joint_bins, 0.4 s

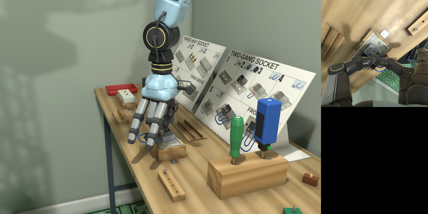R joints 25 76 16 117 51 -20 98, 506 -64 82, 1 0 -100, -98 -19 -1, 8, tips 0 -17 158, 30 114 165, 0 14 161, -30 115 164. Torso joints 885. Camera -110 -606 459, 70 62 -35, 66 -75 0

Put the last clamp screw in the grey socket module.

156 132 129 141 101 116 129 17 128 128 128 128 130 126 128 128 128 128 132 125 128
